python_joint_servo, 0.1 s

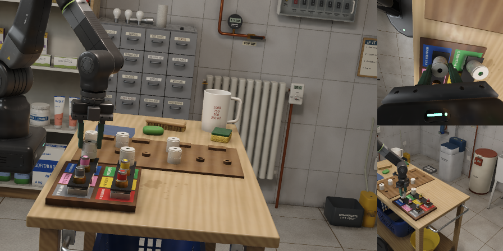R joints 33 29 105 0 46 -135, 352 -270 945, 0 0 -100, 98 22 0, 40. Torso joints 476. Base. Camera 502 -1957 1447, 7 97 -24, 99 -4 10
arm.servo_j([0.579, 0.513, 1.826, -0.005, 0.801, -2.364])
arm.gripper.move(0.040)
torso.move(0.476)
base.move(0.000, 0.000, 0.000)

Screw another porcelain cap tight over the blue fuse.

arm.servo_j([0.580, 0.518, 1.830, -0.001, 0.790, -1.894])
arm.gripper.move(0.031)
